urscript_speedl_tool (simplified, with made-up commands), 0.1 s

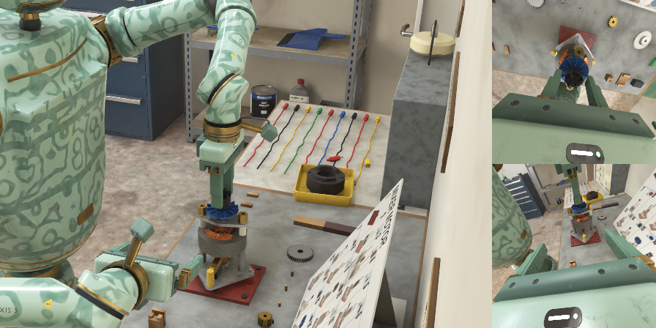R -120 612 855, 26 30 92, 96 0 -27, 110. L -31 623 1070, 0 100 -1, -31 -1 -95, 46. Base. Camera 823, 1 46 89, 100 -2 0

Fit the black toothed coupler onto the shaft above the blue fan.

right: speedl(in_tool([0.000, 0.000, 0.000, 0.00, 0.00, 0.00]), a=5)
right: rq_move(0)
left: speedl(in_tool([0.004, -0.024, -0.122, 0.00, 0.00, 0.00]), a=5)
left: rq_move(149)
set_base([0.000, 0.000, 0.00])
